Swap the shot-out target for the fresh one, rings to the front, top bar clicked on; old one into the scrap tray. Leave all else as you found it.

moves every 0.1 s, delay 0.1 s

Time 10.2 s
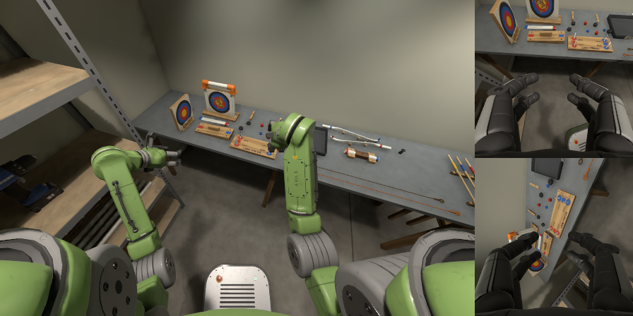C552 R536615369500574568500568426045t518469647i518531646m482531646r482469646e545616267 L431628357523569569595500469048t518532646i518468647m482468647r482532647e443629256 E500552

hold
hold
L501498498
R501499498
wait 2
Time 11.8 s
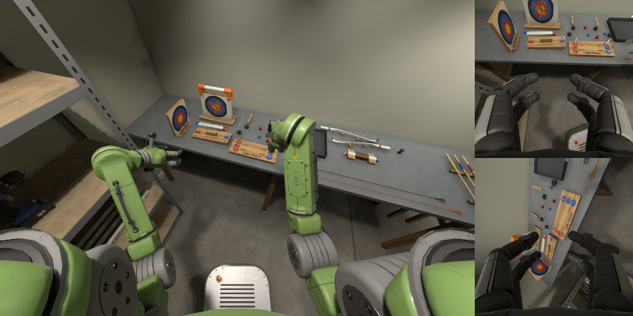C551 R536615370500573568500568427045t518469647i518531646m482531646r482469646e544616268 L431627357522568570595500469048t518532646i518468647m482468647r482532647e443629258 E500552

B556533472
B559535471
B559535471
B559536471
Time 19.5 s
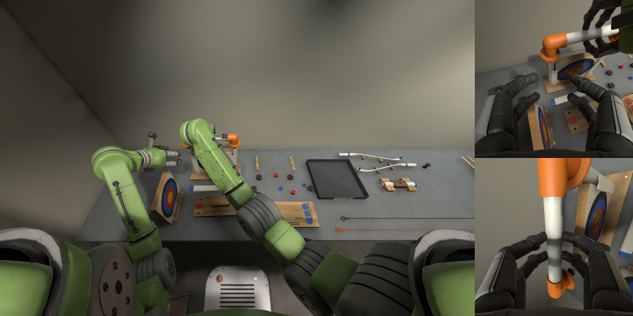C552 R467632386500573568500568427018t518484645i518518646m482518646r482484645e513610286 L431628356523568569595500469048t518532646i518468647m482468647r482532647e444629255 E500552

Rt500537476i500449460m500449460r500549462
hold
R502499499 L502500500500501500500
R510499498 L506501503500504500500
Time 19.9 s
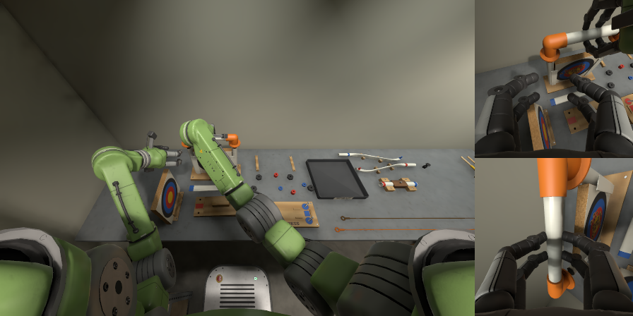C552 R467631386500573568500568427018t518484645i518518645m482518645r482484645e513610286 L431628356523568569595500469048t518532646i518468647m482468647r482532647e444629256 E500552

R521498496 L511502506500509501500
R539496493500502500500 L520503511500516501500
R554495491501503500500 L528505515499522502500
R566496489500506500500 L533507519499526502500
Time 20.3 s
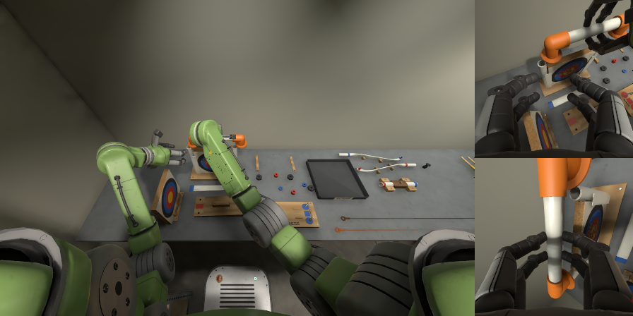C552 R478631384501573568499568427018t518484645i518518645m482518645r482484645e518613284 L437629360533569565589501454048t518532646i518468647m482468647r482532647e443628259 E500552

R571497489500508500500 L534507520499528502500
R572497490500510500500 L533507520499528501500
R572498489500510500500e528505482 L533508520499528501500e496493522
R573498489500511499500 L533508521499528501500e497487542
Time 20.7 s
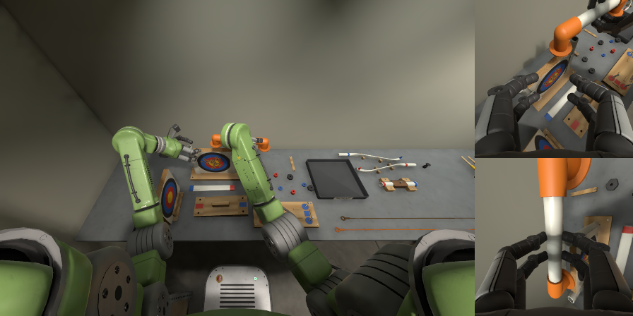C552 R505630380508573568491568428018t518484645i518518645m482518645r482484645e530619277 L451633368553571546564501423048t518532646i518468647m482468647r482532647e439624272 E500552

R573498488500511499500 L533508521499528502500e499483546
R573498489499510500500 L533507521499528502500
R574497489499510500500 L534507521499527502500
R574498489500511499500 L533510520499525502500
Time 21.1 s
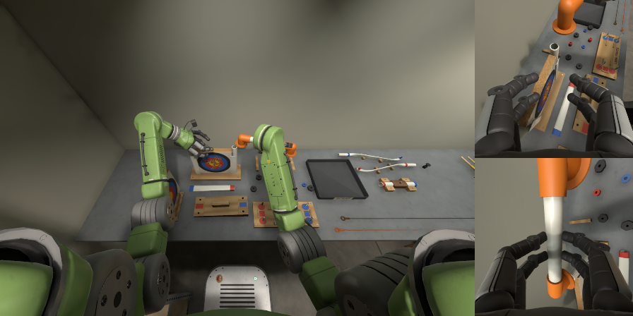C552 R531629376516573566482568429018t518484645i518518645m482518645r482484645e540621269 L463636376564573524534501406048t518532646i518468647m482468647r482532647e439617290 E500552

R573498489500511499500 L530514519500522501500
R573497489500511500500t500536477i500449459m500449459r500549463e515498494 L523523515500515501500
R572497488500510500500 L515531512500508501500
R572498488500510499500 L509536508
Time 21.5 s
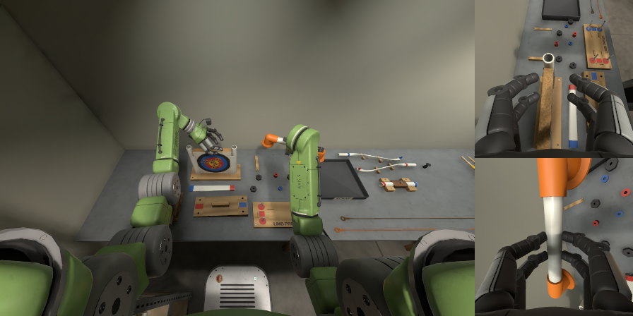C552 R565629371526573563471568432018t518484645i518518645m482518645r482484645e547622265 L476645383567574500501499400048t518532646i518468647m482468647r482532647e441608306 E500552

R572497488500510499500 L504536506t500498500i500503500m500503500r500497500
R572497488499511500500 L501530502t500495500i500505500m500505500r500495500
R572497489500511500500 L500521501
R571498489500510499500 L500512500t500495500i500505500m500505500r500495500
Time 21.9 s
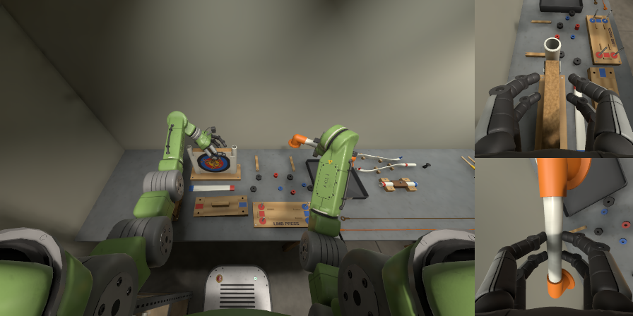C552 R594628367534574558462567437018t518484645i518518645m482518645r482484645e554621266 L478658386567574499500500400042t518529646i518471647m482471647r482529647e443610309 E500552

R570498489500510499500 Lt500495500i500505500m500505500r500495500
R561497490500509499500 L499501498i500505500m500505500r500495500
R548497492500507500500 Lt500496500i500505500m500505500r500495500
R528498495500504500500 L499499498t500496500i500505500m500505500r500495500
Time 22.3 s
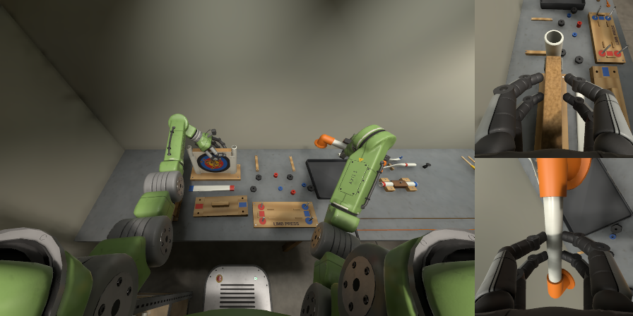C552 R621628363541574553454567442018t518484645i518518645m482518645r482484645e562619270 L478660386567574500500500400031t518523646i518476646m482476646r482524646e442611309 E500552

R513498497500502499500 Lt500496500i500505500m500505500r500495500
R502498498500501499500 Lt500496500i500505500m500505500r500495500
Lt500496500i500502500m500501500r500495500
Lt500496500i500499500m500499500r500495500
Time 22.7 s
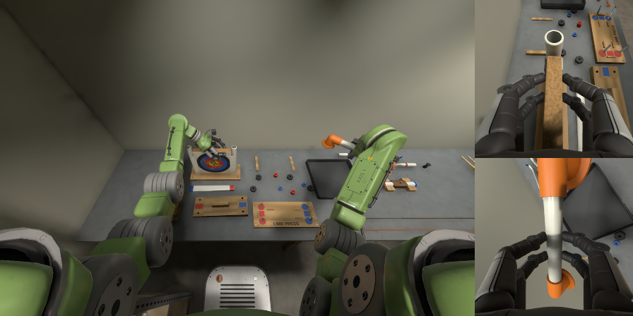C552 R627628362543574552453567443018t518484645i518518645m482518645r482484645e565619272 L478660386567574500500500400022t518519646i518481647m482480647r482518647e443611309 E500552

Lt500494498i500510497m500510497r500491497
Lt500483492i500529486m500529486r500474487
Lt500473484i500544473m500544473r500461475
R499499499 Lt500470482i500545470m500546470r500458471
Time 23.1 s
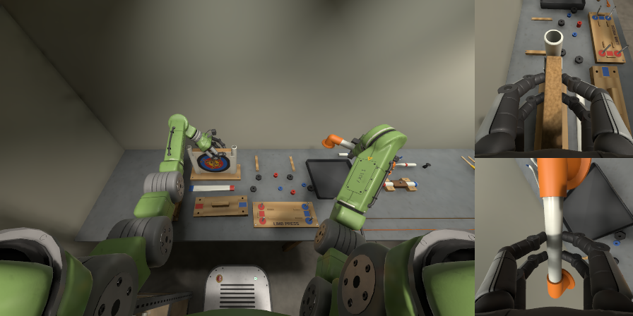C552 R627628362543574552453567443018t518484645i518518645m482518645r482484645e565619272 L478660386567574500500500400019t518516646i518481647m482481647r482516646e443611309 E500552

R498499499 L498498498t500471483i500544472m500544472
L498498498
Lr500459473
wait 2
L498493498
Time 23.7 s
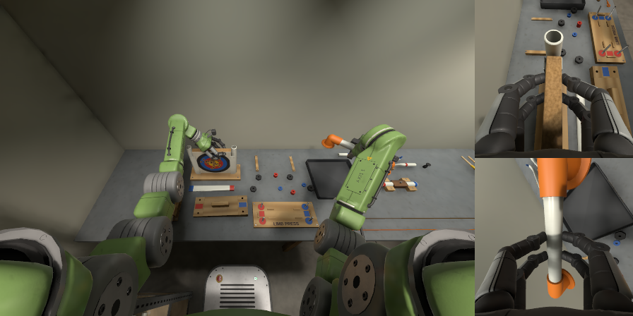C552 R627628362543574552453567443018t518484645i518518645m482518645r482484645e565619272 L477660386567574500500500400017t518515645i518482646m482482646r482515646e442611309 E500552

L498485498
L498470498
L498454498
L498440498
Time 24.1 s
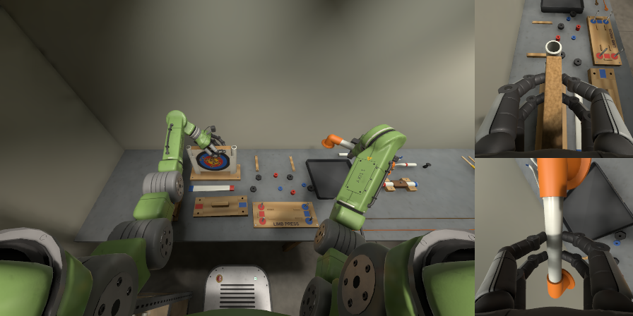C552 R627628362543574552453567443018t518484645i518518645m482518645r482484645e565619271 L477653386567574500501500400017t518515645i518482646m482482646r482515646e442610308 E500552

L498435498e499475508
Rt500536478i500449458m500449458r500549464e501501502 L499433499e499469510
Re500497501 L499434498e500479508
L499441492
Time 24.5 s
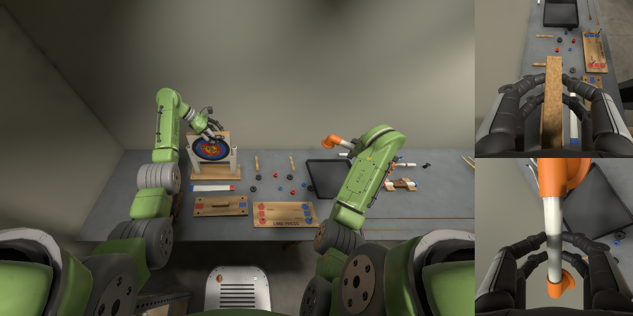C552 R627628362543574552453567443018t518484645i518518645m482518645r482484645e565619272 L477628386567574501501500400017t518515645i518482646m482482646r482515646e442601310 E500552

L499455483
L502470472500501500500
L507487465
L521500468
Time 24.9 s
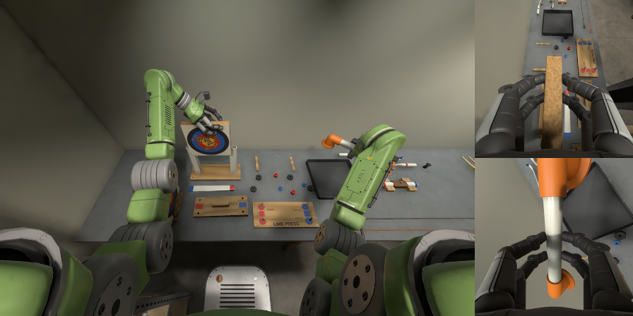C552 R627628362543574552453567443018t518484645i518518645m482518645r482484645e565618271 L478611378567574501501501400017t518515645i518482646m482482646r482515646e442595308 E500552

L536506477
L551510488
L559512496
R500499500 L564512498
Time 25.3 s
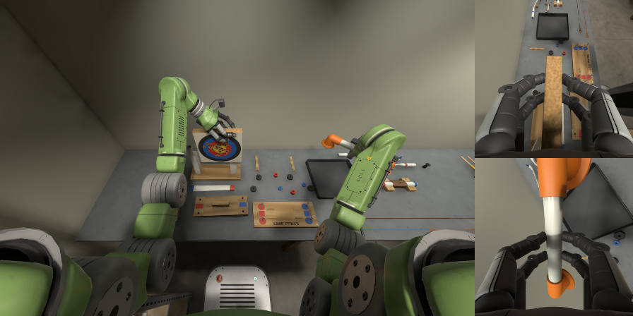C552 R627628363543574552453567443018t518484645i518518645m482518645r482484645e565618272 L494614372567574501500501400017t518515645i518482646m482482646r482515646e449601302 E500552

L563511498
L562511497
Re500501501 L562511497e529497499
L561512499504499500500
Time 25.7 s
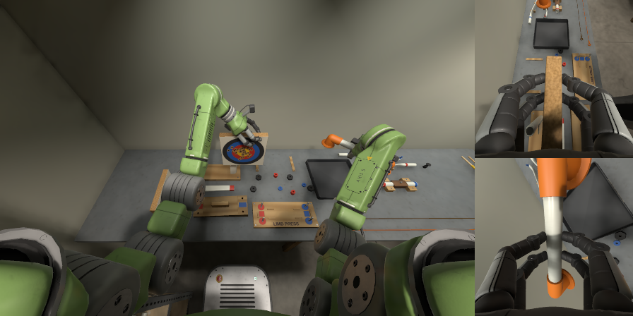C552 R627628362543574552453567443018t518484645i518518645m482518645r482484645e564618271 L520620371567574500500500400017t518515645i518482646m482482646r482515646e461604302 E500552

L559514504508499500500
L557519510514499500500
L555521515520499500500
L553522517523498500500
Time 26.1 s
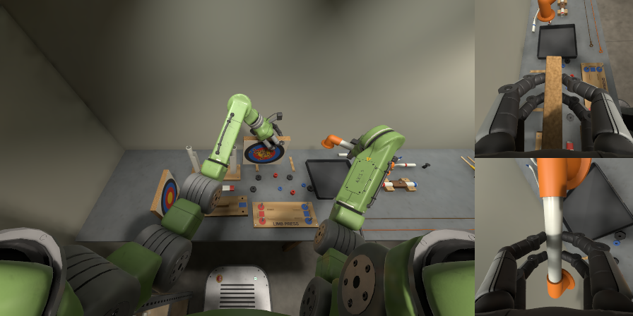C552 R627628363543574552453567443018t518484645i518518645m482518645r482484645e564619272 L545627374567574510500513401017t518515645i518482646m482482646r482515646e472606302 E500552

L549521517523498499500
L537516512519499499500
L524510508514499500500
L510504504
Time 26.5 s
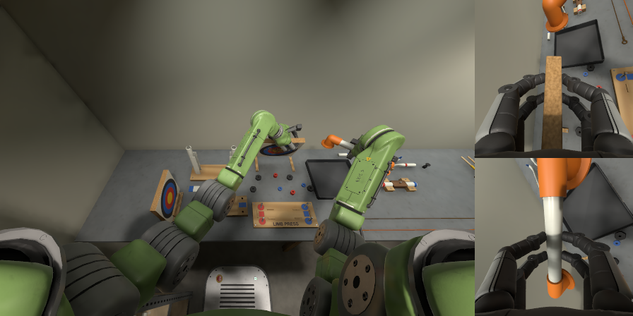C552 R626628362543574552453567443018t518484645i518518645m482518645r482484645e564619272 L563635381567568530501539408017t518515645i518482646m482482646r482515646e481610298 E500552

L502500501
hold
hold
L498499499501500500500
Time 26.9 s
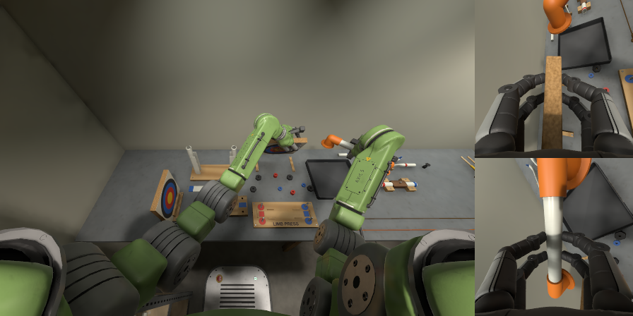C552 R626628363543574552453567443018t518484645i518518645m482518645r482484645e564619272 L565636382566567533502542409017t518515645i518482646m482482646r482515646e483611298 E500552

hold
B500498500
Lt500472484r500458472 B500493500
B500485500
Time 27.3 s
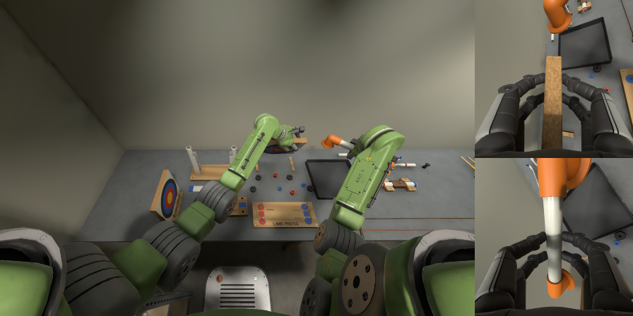C552 R626628363543574552453567443018t518484645i518518645m482518645r482484645e564619272 L565636382567567533502543410017t518515645i518482646m482482646r482515646e483611298 E500552

B500477500
B500469500
B500461500
B500455500
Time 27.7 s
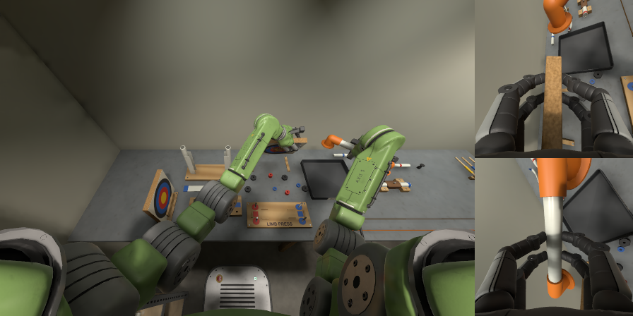C552 R627628362543574552453568443018t518484645i518518645m482518645r482484645e564619272 L566636382567567533502543410017t519515645i518482646m482482646r482515646e483611298 E500552

B500450500
B500446500
B500443500
B500442499
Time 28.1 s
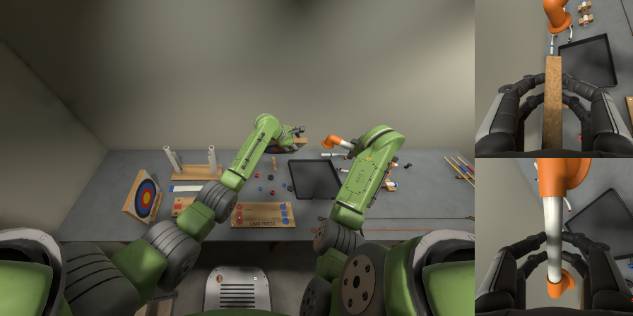C552 R627628363543574552453567443018t518484645i518518645m482518645r482484645e562619272 L566636382567567533502543410017t519515645i518482646m482482646r482515646e480611298 E500552

B500441499
B500441500
B500443500
B500446500
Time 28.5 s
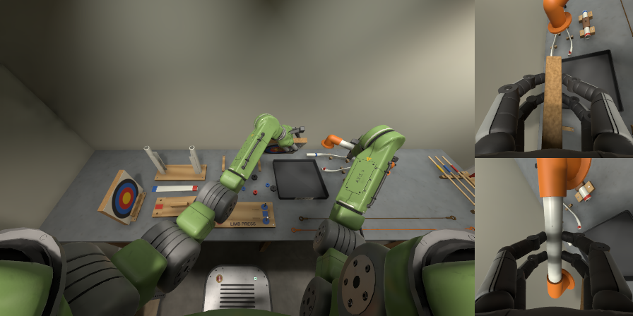C552 R626628363543574552453567443018t518484645i518518645m482518645r482484645e564619272 L565636382566567533502543410017t519515645i518482646m482482646r482515646e483611298 E500552

B500451500
B500456500
B500462500
B500469500
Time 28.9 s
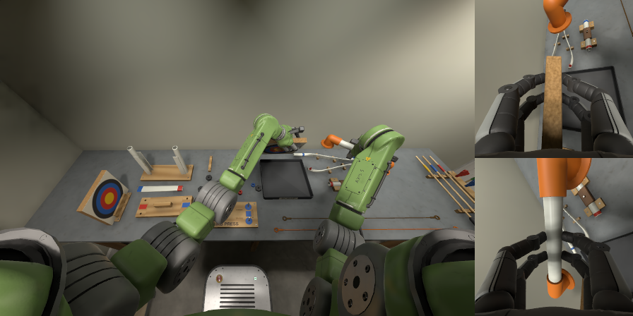C552 R626629363543574552453567443018t518484645i518518645m482518645r482484645e561619272 L565636382566567533502543410017t519515645i518482646m482482646r482515646e479611297 E500552

B500477500
B500484499
hold
hold
